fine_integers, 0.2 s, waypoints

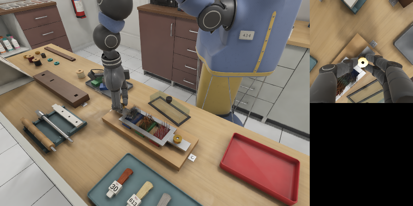R 549 -641 71, -1 0 -100, -100 -7 0, 18, tips 0 -20 175, 15 21 178, -15 20 177. Base. Camera 1036 -486 512, -75 -3 -66, -3 100 -1
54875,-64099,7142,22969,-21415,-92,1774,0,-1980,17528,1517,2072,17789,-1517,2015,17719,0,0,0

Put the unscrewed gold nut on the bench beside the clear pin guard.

54940,-64026,7421,24452,-19840,-47,313,0,-329,16856,1517,487,17262,-1517,751,17303,3,-1,2
